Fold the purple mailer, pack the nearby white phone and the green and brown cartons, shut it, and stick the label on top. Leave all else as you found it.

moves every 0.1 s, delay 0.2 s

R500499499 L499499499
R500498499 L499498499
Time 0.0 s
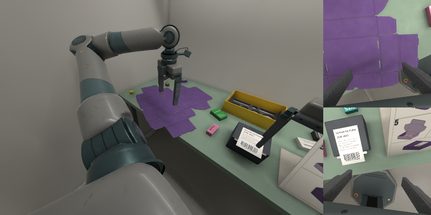C540 R582574279500600500549500413128e629520209 L507579366500600500549500413128e423525371 E561539

R500496499e500498501 L500496499e501496500
R499492499e500494501 L500492498e501492500
R499488498e500489501 L500487498e501488501
R499484498e500485501 L499483498e501484501
R500480498e500481501 L499479499e501481501
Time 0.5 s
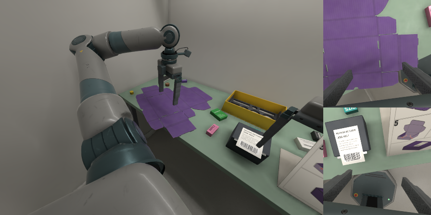C540 R582574279500600500549500413128e629520209 L507579366500600500549500413128e423525371 E561539

R500476499e500478501 L499476499e501477500
R500472499e500475501 L500472499e501473500
R499468499e499472501 L499468499e501469499
R499468499e499472501 L499467499e501469499
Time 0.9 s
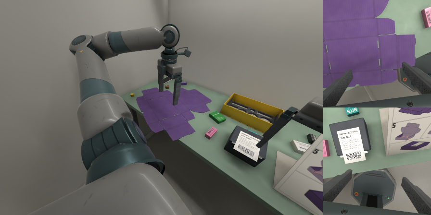C540 R582574279500600500549500413128e629520209 L507579366500600500549500413128e423525371 E561539

R499470499e500473501 L499470498e501471500
R500471499e500474501 L500471498e501472500
R500472498e500474501 L500473499e501473501
R500473498e500474501 L500472499e501473501
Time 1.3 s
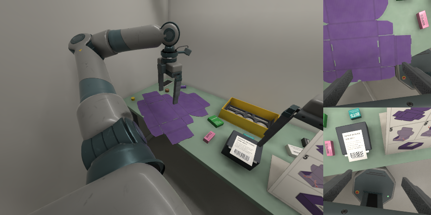C540 R582573279500600500549500413128e628519209 L507577366500600500549500413128e423524370 E561539

R499473498e500474501 L499472499e501473501
R499472499e500474501 L499471498e501473501
R499471499e500473501 L499471498e501472500
R500472499e500474501 L500472498e501473500
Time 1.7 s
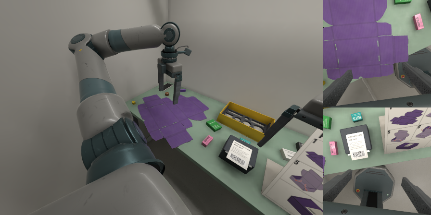C540 R582573279500600500549500413128e628519209 L507578366500600500549500413128e423524370 E561539

R500474498e500475501 L500473499e501474500
R500475498e500476501 L500474499e501475501
R499474498e500476501 L499474499e501475501
R499474499e500475501 L499474499e501474501
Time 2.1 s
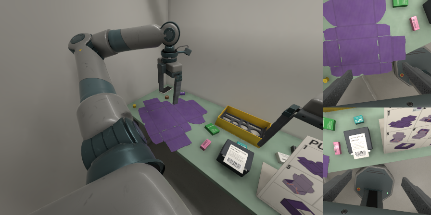C540 R582572279500600500549500413128e628519209 L507577366500600500549500413128e423524370 E561539

R499472499e500474501 L499472498e501473500
R500472499e500474501 L499472498e501472500
R500472498e500474501 L499472498e501473500
R500473498e500475501 L500473499e501474501
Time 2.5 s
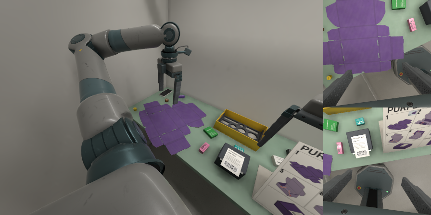C540 R582573279500600500549500413128e628519209 L507577366500600500549500413128e423524370 E561539

R499474498e500475501 L500474499e501474501
R499474498e500475501 L500474499e501474501
R499474499e500475501 L499474498e501474501
R500472499e500475501 L499472498e501473500
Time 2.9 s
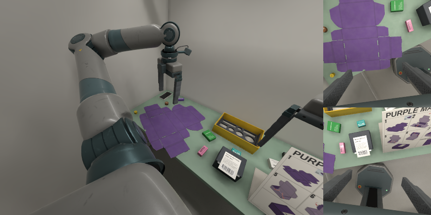C540 R582572279500600500549500413128e628519209 L507577366500600500549500413128e423524370 E561539

R500473498e500475501 L499472498e501473500
R500473498e500476501 L499473498e501474501
R499473498e500475501 L499472498e501474501
R499474499e500475501 L499473499e501474501
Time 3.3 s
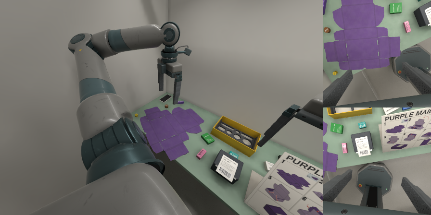C540 R582572279500600500549500413128e628519209 L507577366500600500549500413128e423524370 E561539

R499473499e500475501 L499473499e501473501
R499473498e500474501 L499473499e501473501
R500471498e500473501 L500471498e501472501
R500471498e500473501 L500470498e501471500
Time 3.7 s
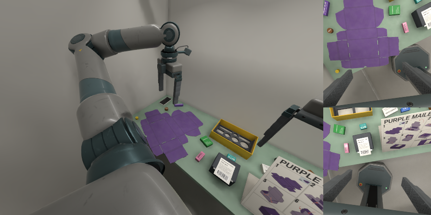C540 R582573279500600500549500413128e628519209 L507577366500600500549500413128e423524370 E561539

R500472498e500474501 L499472498e501472500
R499473498e500475501 L499473498e501473500
R499474498e500475501 L499474498e501475501
R499474499e500475501 L499473498e501474501
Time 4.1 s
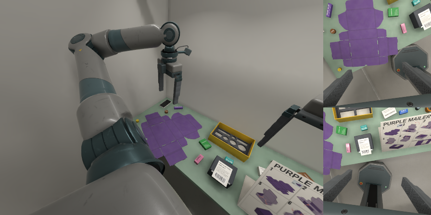C540 R582573278500600500549500413128e628519209 L507577366500600500549500413128e423524370 E561539

R499473499e500475501 L499473498e501474501
R500473498e500475501 L499473498e501473501
R500474498e501476501 L500474498e501474501
R500477498e501477501 L500477499e502477502
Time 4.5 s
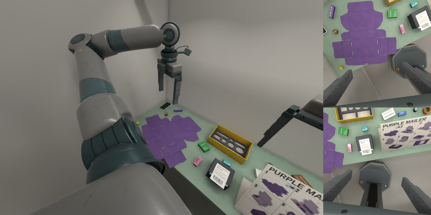C540 R582573279500600500549500413128e628519209 L507577366500600500549500413128e423524370 E561539

R499481498e501480502 L499481498e501481502
R499486498e501485501 L499485498e501485502
R499490498 L499489498
hold
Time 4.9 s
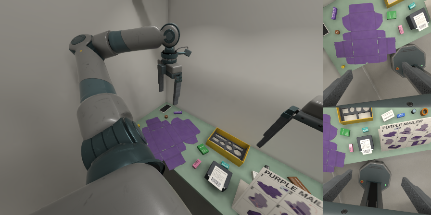C540 R582574278500600500549500413128e629520209 L507579366500600500549500413128e423525370 E561539

hold
hold
hold
hold
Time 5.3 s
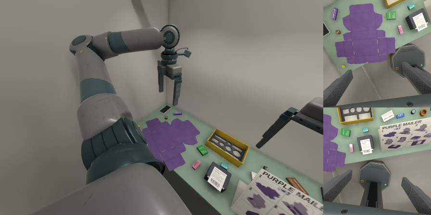C540 R582574278500600500549500413128e629520209 L507579366500600500549500413128e423525370 E561539

L499498499
L500500501
L502502504500501499500
L505506508500502498500
L507508512500502497500e505521509
L509512515500503496500
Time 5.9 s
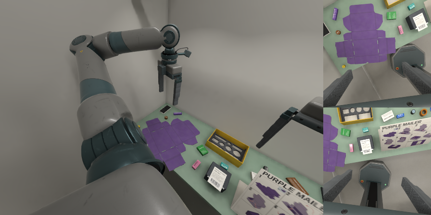C540 R582574278500600500549500413128e629520209 L507579367500600500548500412128e423526371 E561539

L511515518500503495500
L513519521500504495500e508535511
L515523523500504495500e510537511
L516527524500504495500e512544512
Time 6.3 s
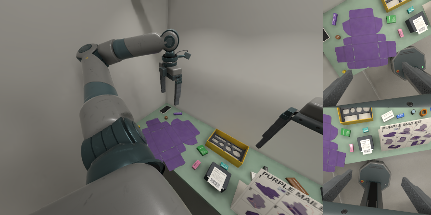C540 R582574278500600500549500413128e629520209 L510584372504600499546497411128e424534374 E561539

L518532525500504495500e515548511
L520536526500505495500e518553509
L521541526500506496500e521558509
L523545524500506497500e525562508
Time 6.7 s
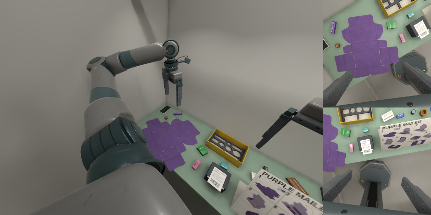C540 R582575278500600500549500413128e629520209 L516593380510599498541494409128e427548377 E561539

L524549522500506497500e528562505
L526553518500506498500e530564502
L528556514500507498500e533566498
L530558510500507499500e536565495
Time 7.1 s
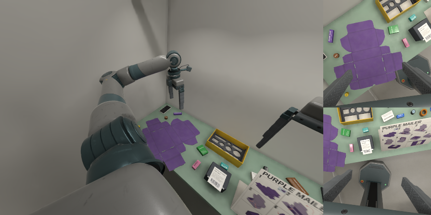C540 R582574278500600500549500413128e629520208 L524607389514599496534491406128e435567380 E561539

L531560505500508500500e539562492
L532561500500508501500e541560489
L533561495500509502500e542557486
L533560490500509502500e543554484
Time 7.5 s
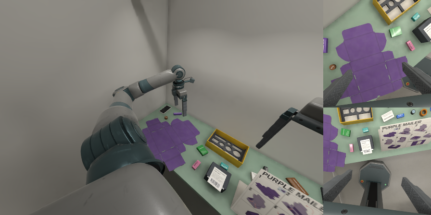C540 R582575278500600500549500413128e629520208 L534627394515599494526490404128e446588379 E561539

L533558485500510502500e543550481
L532555481500510503500e543547479
L531551478500511503500e543543478
L530547476500510503500e542538477
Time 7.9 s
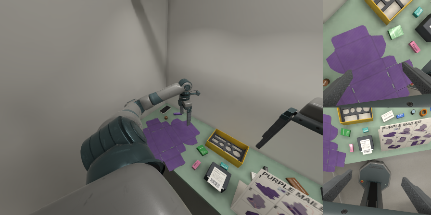C540 R582575278500600500549500413128e628520208 L545648392512599491516489402128e459606374 E561539

L529543474500510503500e540534477
L527539473500510503500e538529477
L524535473500509503500e535526478
L522529475500509503500e532521479
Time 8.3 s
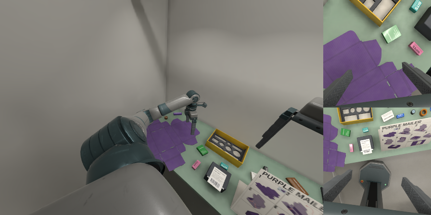C540 R582574278500600500549500413128e628520209 L555665385507599489505489401128e472620366 E561539

L519524477500508503500e529518481
L516519479500507502500e525514484
L513515482500505502500e520511486
L509511486500504501500e515508490
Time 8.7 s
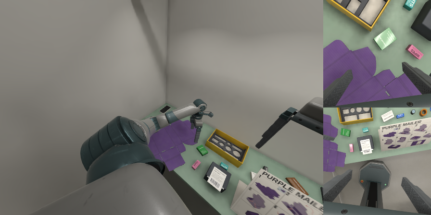C540 R581574278500600500549500413128e628520209 L563676377501599488494488401128e483628359 E561539

L506507490500503501500e512505493
L503503494
hold
hold
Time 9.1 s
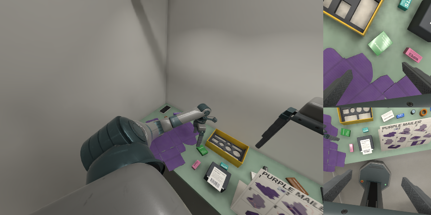C540 R581574278500600500549500413128e628520209 L567681372499599487489487401128e488631355 E561539

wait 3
L499498498
hold
L499498498
L499498498
hold
hold
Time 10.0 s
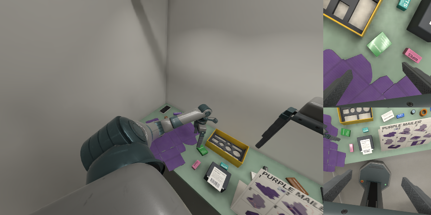C540 R581574278500600500549500413128e628520209 L567681371498599488489487401128e488631355 E561539

B500501503
B501504513
R499499499 B503509527
B504514540
B504518552
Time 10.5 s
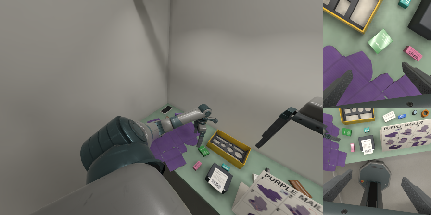C540 R581574279500600500549500413128e627520208 L567680372498599488489488401128e489631356 E561539

B505521562
B505523569
B506525573
B505525574
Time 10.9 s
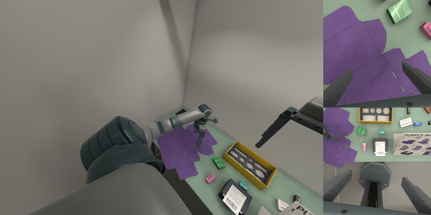C540 R581574279500600500549500413128e627520204 L567681372498599488489488401128e491631354 E561539

B505524573
B505523569
B505521562
B504517551
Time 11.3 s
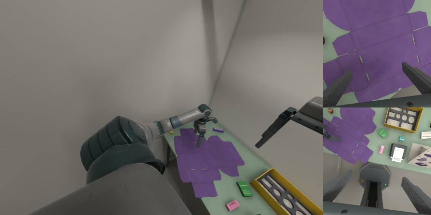C540 R581574278500600499549500413128e628519204 L567681371498599487489487401128e492631353 E561539

B503513540
B503509527
B501504513
hold
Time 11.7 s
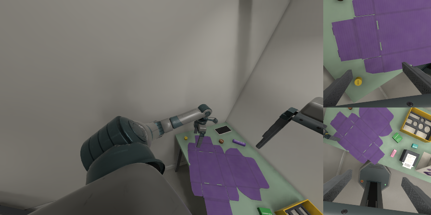C540 R582574278500600499549499413128e628520205 L567681371499599487489487401128e490631353 E561539

hold
hold
hold
hold
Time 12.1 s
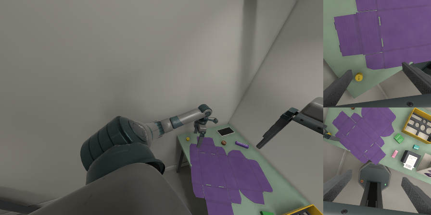C540 R582574278500600500549500413128e628520209 L567680371499599488488488401128e488632355 E561539

E495501
E476507
L500498497 E446517
E412528
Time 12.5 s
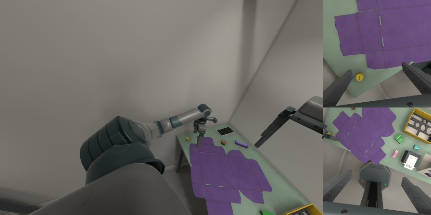C540 R581574279500600500550500413128e628520210 L565681372499599487490487401128e487631354 E561539

E383537
R500499498 E365542
E361543
E370540
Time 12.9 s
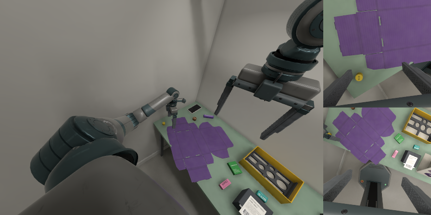C547 R556572307500600500578500438128e625517260 L508678387503599488527487404128e441629342 E539546

E393534
E426523
hold
hold
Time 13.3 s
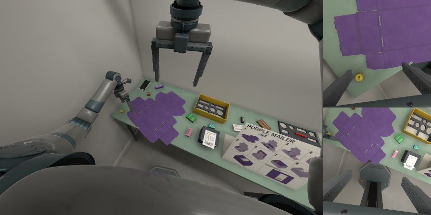C556 R508568327500600500599500486128e592514322 L425675371509599491572487431128e391625299 E508556

hold
hold
hold
hold
hold
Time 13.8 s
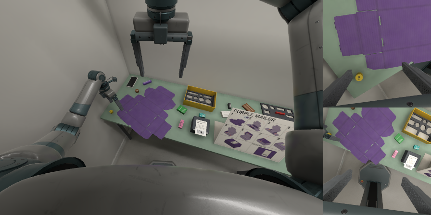C558 R499568328500600500600500496128e583513331 L412674364510599492578487439128e385625288 E503557

R495521497501506501500 L512511495e499499500
R489543496501512502500 L521522492501501500500e497499498
R485561495501516503500 L521522492e497499498
R483565496501517504500 L512513495
R483566495501518504500
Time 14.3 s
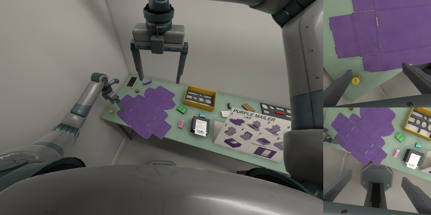C558 R497576327499600501599501488128e582516332 L416679363510599492578488438128e384625288 E503557

R483567494502518504500
R483566494502518504500 L501498499
R483566495502518504500 L501498499
R483566495501518504500
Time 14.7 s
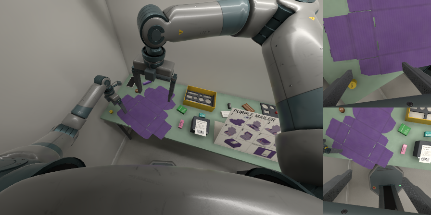C558 R491599326496600503594505467128e578528336 L418681362510599493577488438128e384625287 E503557

R483566495501518504500
R483566495502517504500e483546503 Le502500503
R483566495502516503500
R483566495502512502500
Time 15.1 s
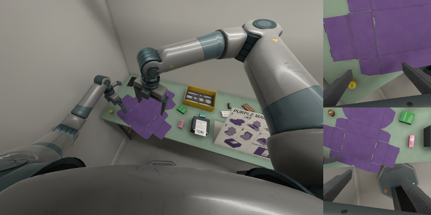C558 R485621325492600505585509448128e573543339 L418681362510599493577488438128e384625287 E503557

R483566494
R483566495
R483566495
R483566496
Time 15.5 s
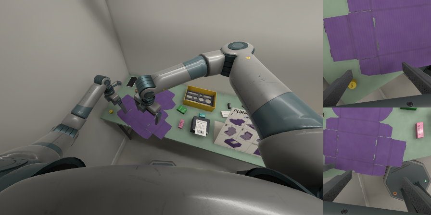C558 R479644324491599507578511438128e566559339 L418681362510599493577488438128e384625287 E503557

R483566495
R483566495
R484562495
R489544496
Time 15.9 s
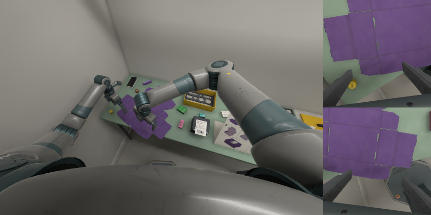C558 R472667322491599507577511438128e559575336 L418681362510599493577488438128e384625287 E503557

hold
R499506499
hold
hold
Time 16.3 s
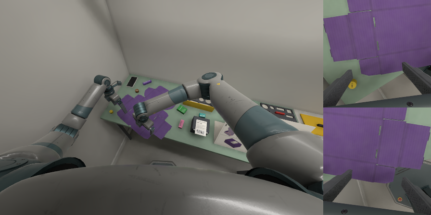C558 R469681322491599508577512438128e554587332 L418681362510599493577488438128e384625287 E503557

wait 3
R501498498
R502498498
hold
hold
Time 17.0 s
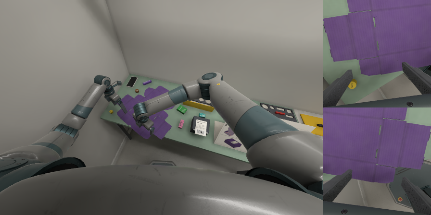C558 R469681321491599508577512438128e554587332 L418681362510599493577488438128e384625287 E503557

hold
R505515495499500500476 L496514503500500501476
R509530492499500499460 L492530506501500502460
R513543488498500498460 L489543509501500502470
R513545489498500498482e499524489 L488545509502500502500
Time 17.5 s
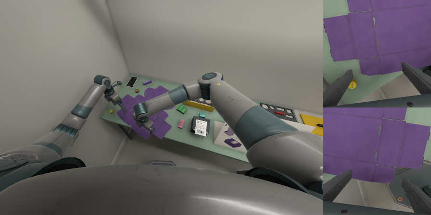C558 R469681321491599508577512438128e554587332 L418682363510599493577488438110e384625287 E503557

R510539491 L492538506
R505528496 L497528502
R500515500 L502515498501500501500
R496506502 L505505495
